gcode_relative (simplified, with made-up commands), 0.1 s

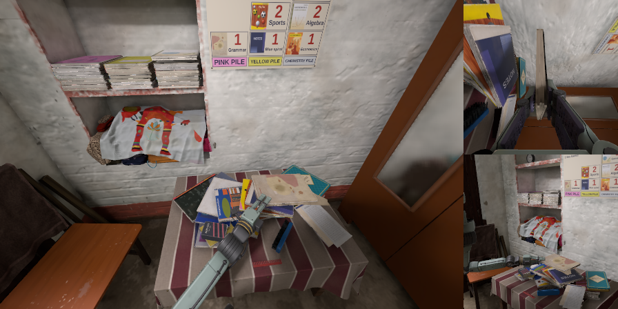R 725 -140 222, 81 -59 -3, 2 -2 100, 16. Base. Head 0 36. Camera 244 0 816, 81 0 -59, 0 -100 0

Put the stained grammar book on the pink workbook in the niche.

G91 G1 X5.7 Y11.7 Z20.4 A0.4 B-0.1 C1.2 S0.0
